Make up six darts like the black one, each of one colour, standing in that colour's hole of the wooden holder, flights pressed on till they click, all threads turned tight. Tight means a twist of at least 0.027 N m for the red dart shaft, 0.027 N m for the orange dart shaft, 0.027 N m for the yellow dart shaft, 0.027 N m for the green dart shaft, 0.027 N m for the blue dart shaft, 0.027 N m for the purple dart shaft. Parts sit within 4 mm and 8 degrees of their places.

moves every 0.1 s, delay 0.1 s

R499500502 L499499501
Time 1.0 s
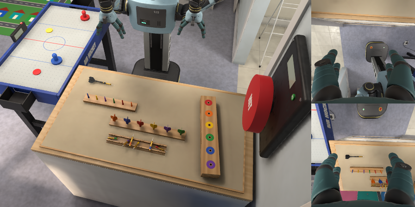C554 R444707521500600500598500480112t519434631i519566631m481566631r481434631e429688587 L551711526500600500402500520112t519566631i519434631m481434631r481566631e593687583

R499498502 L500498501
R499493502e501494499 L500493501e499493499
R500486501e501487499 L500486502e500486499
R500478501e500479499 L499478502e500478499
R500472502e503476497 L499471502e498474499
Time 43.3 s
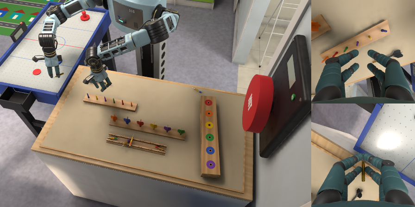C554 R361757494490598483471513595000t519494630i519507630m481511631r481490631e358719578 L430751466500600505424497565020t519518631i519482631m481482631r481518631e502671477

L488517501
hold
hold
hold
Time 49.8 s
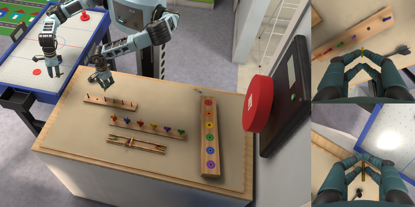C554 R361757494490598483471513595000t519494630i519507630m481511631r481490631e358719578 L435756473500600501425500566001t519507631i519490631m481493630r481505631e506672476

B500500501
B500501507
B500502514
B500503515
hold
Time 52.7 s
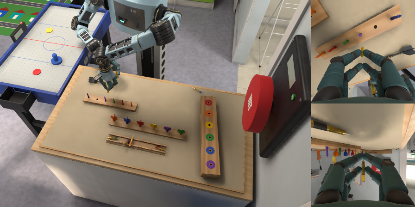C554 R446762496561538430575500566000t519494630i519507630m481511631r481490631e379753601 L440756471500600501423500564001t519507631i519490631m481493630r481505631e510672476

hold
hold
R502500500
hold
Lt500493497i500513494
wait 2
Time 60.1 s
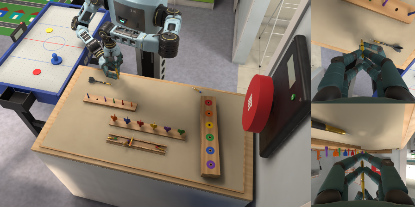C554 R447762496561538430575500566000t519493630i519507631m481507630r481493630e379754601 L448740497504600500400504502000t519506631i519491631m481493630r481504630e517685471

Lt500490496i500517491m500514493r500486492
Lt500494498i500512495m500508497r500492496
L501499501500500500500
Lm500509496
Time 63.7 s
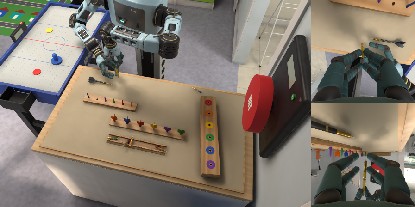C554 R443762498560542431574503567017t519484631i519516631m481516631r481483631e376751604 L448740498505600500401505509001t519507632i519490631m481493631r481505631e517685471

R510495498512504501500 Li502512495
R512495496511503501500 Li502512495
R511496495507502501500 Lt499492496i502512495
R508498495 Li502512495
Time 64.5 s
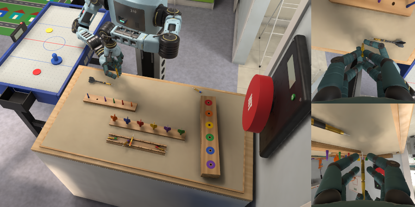C554 R447760496556551435577495564017t519484631i519516631m481516631r481483631e380755595 L448740498505600500401505509000t518507631i519490631m481493631r481505631e517685471

Lt500493497i502512495
Li502512495
Li502512495
Li502512495
Li502512495
Li502512495
Li502512495
Rt500503500i500497500m500497500r500503500 Li502512495
Rt500504500i500496500m500495500r500505500 Li502512495
R499500502t500504500i500496500 Li501512495
Rt500504500i500496500m500495500r500505500 Li501512495
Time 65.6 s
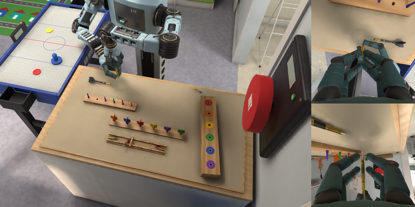C554 R447760496556551435577495564011t519486631i519514631m481513631r481486631e380755595 L448740498505600500401505509000t518507631i519490631m481493631r481505631e517685471

Rt500504500i500496500m500495500r500505500 Li501512495
Rt500504500i500496500m500495500r500505500 Li501512495
Rt500505500i500496500m500501500r500500499 Li501512495
Rt500505500i500496500m500501499r500500499 Li501512495
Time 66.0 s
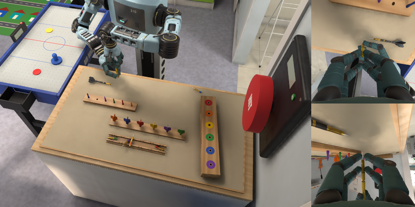C554 R447761497556551435577495564002t519491631i519510631m481511632r481489632e380755596 L448740498505600500401505509001t518507631i519490631m481493631r481505631e517685471

Rt500504500i500496500 Li501512495
Rt500501499i500498499m500495498r500504499 Li501512495
Rt500502499i500495498m500492498r500507498 Li501512494
Ri500496497
Rt500502499i500496498
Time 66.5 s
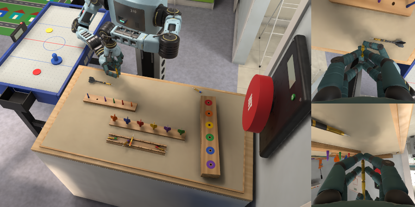C554 R447761497556551435577495564000t519494631i519507631m481511631r481489631e380755596 L448740498505600500401505509001t518507631i519490631m481493631r481505631e517685471

hold
Ri500497499
L499500501499492500500
L496500500499470499500
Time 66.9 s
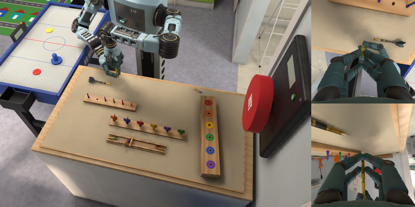C554 R447761497556551435577495564000t519494631i519507630m481510631r481489631e380755596 L448740498505600500400505509001t518507631i519490631m481493631r481505631e517685471

L493500498499449499500e494494502
Rr500506498 L492500496499435499500i501513494m500510495r500490495e495493502
L493499495498430499500t500491496i501515493m500512494r500488494e497492502
L494499494498429499500t500489495i501518492m500514493r500485492e498492502
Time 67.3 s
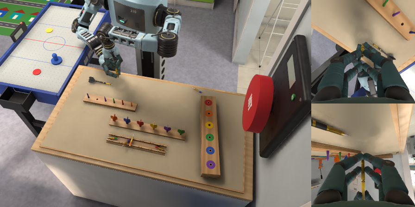C554 R447761497556551435577495564000t519494631i519507631m481510631r481489631e380755596 L446741497505600502412506453000t518507631i519490631m481493630r481505630e516684471

L496499492498429499500t500488494i501520490m500516492r500483491e500492502
L498500491498429499500t500486493i501522488m500518490r500481489e503492502
L500500491498429499500t500485493i501523488m500520489r500480488e505492502
L502500491498429499500i501523487e507491502
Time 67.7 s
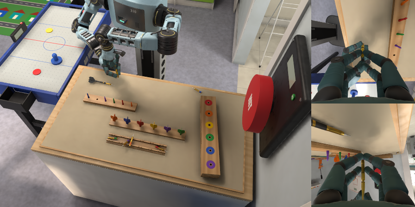C554 R447761497556551435577495564000t519494631i519507631m481510631r481489631e380755596 L444741494504600504477505403000t518506631i519491631m481493630r481504630e516681472

L504499491499429499500e508492502
L506499492499428499500e510491502
L507499493499428499500e511491502
L509499495498429499500e511490503
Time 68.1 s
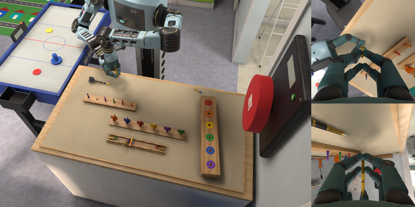C554 R447761497556551435577495564000t519494631i519507631m481510631r481489631e380755596 L445741491502600505558503418000t518506631i519491631m481494630r481504630e518678473

L510500497498429499500e512490503
L510499499498429499500t500487493i500520489r500480488e511488504
L511499501499429499500m500520489e509487505
L510499503499429499500e508486506
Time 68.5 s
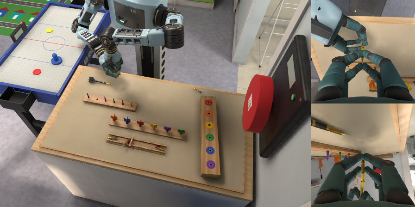C554 R447761496556551435577495564000t519494631i519507631m481510631r481489631e380755596 L448741489500600503599501488000t518504630i519494630m481494630r481504630e522674474

L510499505499428499500e506486507
L508499507499428499500e503485507
L507499509499428499500e500484508
L505499510498428498500e497482509
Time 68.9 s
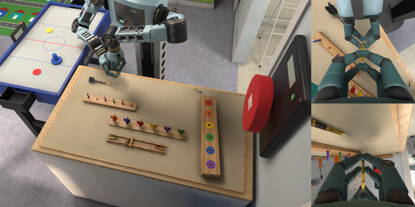C554 R447761496556551435577495564000t519494631i519507631m481510631r481489631e380755596 L451740491499600501574500567000t518504630i519494630m481494630r481504630e525669476

L503500511498429498500e494482510
R500499501 L501500511498429499500e491482511
L499499511499429499500e489481512
L497499510499428499500t500492495i500513493m500514493r500486492e487481513
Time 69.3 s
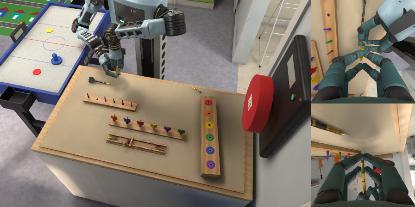C554 R447761497556551435577495564000t519494631i519507631m481510631r481489631e380755596 L452741494501600499500501600000t518504630i519494630m481494630r481504630e523663480

L496499509499428499500t500499499i500503499m500503498r500496498e485481515
L494500508498428499500t500500499i500501500m500502499r500498499e483481516
L494500506498438499500i500501499e485484515
L496500504499459499500i500501499m500502499r500498498
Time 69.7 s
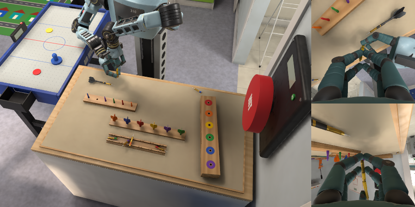C554 R447761497556551435577495564000t519494631i519507631m481510631r481489631e380755596 L451741497503600499425503566000t518506630i519493630m481492630r481505631e519656485

L499500501500489500500
L504500499501524501500t500495498i500507497m500509496r500491496
L507500497501551501500t500489495i500515492m500517491r500483491
L508500494501566501500t500487493i500519489m500520488r500480488e515517485
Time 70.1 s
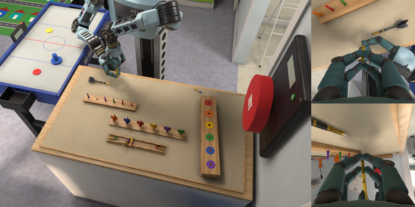C554 R447760497556551435577495564000t519494631i519507631m481510631r481489631e380755596 L450741497503600499420503560000t518505630i519494630m481493630r481505630e517655486

L507499493501571501500m500520489e515518485
L505500492501571501500t500489494i500518490e514519486
L503500491502571501500r500480489e512520486
L501500490502571501500t501488494m500520489e510520488
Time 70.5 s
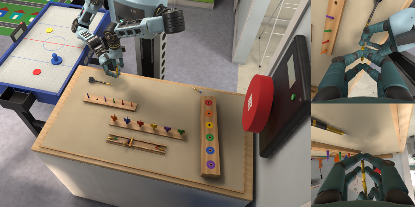C554 R447761497556551435577495564000t519494631i519507631m481510631r481489631e380755596 L452741494501600499490501600000t518503629i519494629m481494630r481504630e522661481

L499500491502571501500i500519490e507519489
L497500492501572502500e504519490
L495500493501572502500t500487494e501517491
L494500494501571502500i500520489e498517492
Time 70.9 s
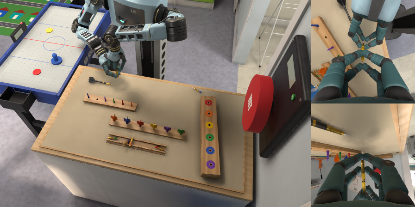C554 R447760496556551435577495564000t519494631i519507631m481510631r481489631e380755596 L452741491500600501568500573000t519504629i519494630m481493630r481504630e525668477

L493500495501571501500e494516493
L491500497501571501500e491515494
L490500500501572501500e489514494
L490500502502572501500e488513495
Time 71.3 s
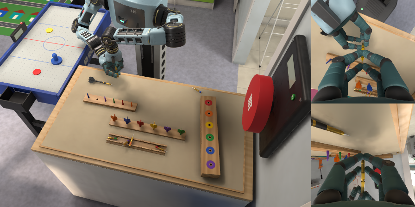C554 R447761497556552435577495563000t519494631i519507631m481510631r481489631e380755596 L449741489500600503600500498000t518504630i519493630m481493630r481504630e524673474

L491500504502572501500e488512496
L492500505501571501500e488511497
L493500507501571502500e488511497
L495500509501571502500e489509498
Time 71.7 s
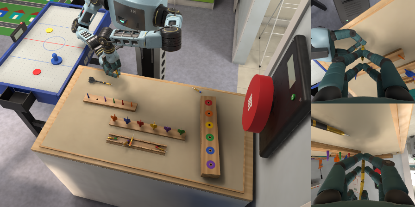C554 R447761497556551435577495563000t519494631i519507631m481510631r481489631e380755596 L445741490502600504565502424000t518504630i519493630m481493630r481504630e520677473

L496500510502571501500e490509498
L499500511501571501500e491510498
L500499511502571501500e493509498
L503499511502572501500e496508498
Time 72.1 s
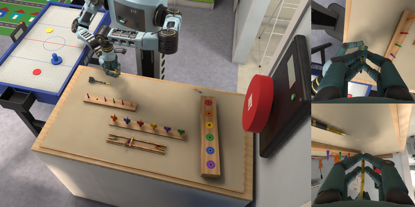C554 R447760497556551435577495564000t519494631i519507631m481510631r481489631e380755596 L444741493504600504486505401000t518503630i519494630m481493630r481504630e516680472

L504499510502572502500e499508498
L507500509501571502500e501508498
L508500507501571502500e503508498
L509500506501571501500e504507498
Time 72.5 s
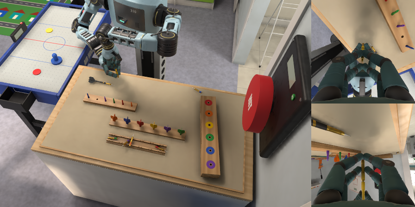C554 R447761497556551435577495564000t519494631i519507631m481510631r481489631e380754596 L446741497505600502417505445000t518504630i519493630m481493630r481504630e515683472

L509499504501563501500
L506499503501541500500
hold
L502500501
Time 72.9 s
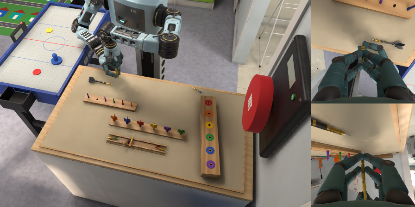C554 R447761497556551435577495564000t519494631i519507631m481510631r481489631e380755596 L448741498505600500400505507000t518504630i519493630m481493630r481504630e517685471

L501500501500501500500t500492496i500513493m500514494r500487493
Lt500499499i500503498m500504499r500497498
Lt500501500i500501499m500502499r500498499
Lm500502499r500499499
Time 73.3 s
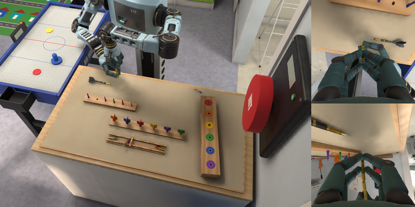C554 R447761497556551435577495564000t519494631i519507631m481510631r481489631e380755596 L448741498505600500401505510000t518505630i519492630m481493630r481505630e517686471

Lt500503500i500499500m500499500r500502500
Lt500509500i500494500m500493500r500508500
Lt500511501i500491501m500490501r500512501
Lr500510501
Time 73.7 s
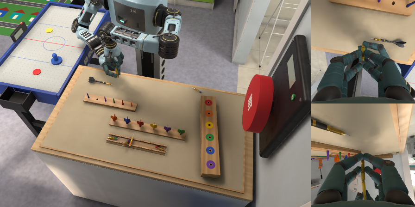C554 R447761497556551435577495564000t519494631i519507631m481510631r481489631e380755596 L448741498505600500401505510005t518511630i519489630m481489631r481509630e517686471

Lm500495500
Li500498500r500502500
hold
Lm500501500
Lt500499500i500501500r500499500
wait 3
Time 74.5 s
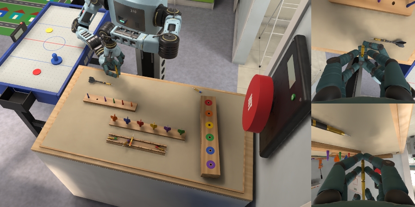C554 R447761497556551435577495564000t519494631i519507631m481510631r481489631e380755596 L448741498505600500401505510016t518516631i519484631m481484631r481516631e517686471

L502499501501500502500
L503498501502500503500
hold
L502498501
hold
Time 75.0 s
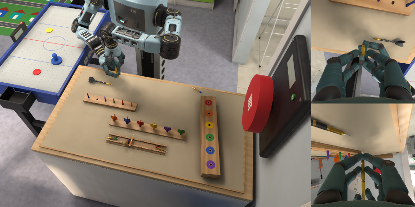C554 R447761497556551435577495564000t519494631i519507631m481510631r481489631e380755596 L449741498503600502400502510016t518516631i519484631m481484631r481516631e519686471

hold
hold
Lt500494500i500505500m500505500r500495500
hold
Lt500494500i500505500r500495500
